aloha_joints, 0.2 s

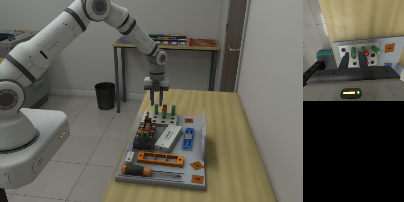R joints -49 50 84 0 46 139, 468 471 893, 0 0 -100, 100 0 0, 28. Torso joints 548. Base. Camera 613 -664 1440, -13 90 -42, 99 15 0
[-0.858, 0.873, 1.464, -0.005, 0.806, 2.429, 0.25, 0.548, 0.000, 0.000, 0.000]

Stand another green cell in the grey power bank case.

[-0.858, 0.873, 1.463, -0.005, 0.807, 2.423, 0.12, 0.548, 0.000, 0.000, 0.000]
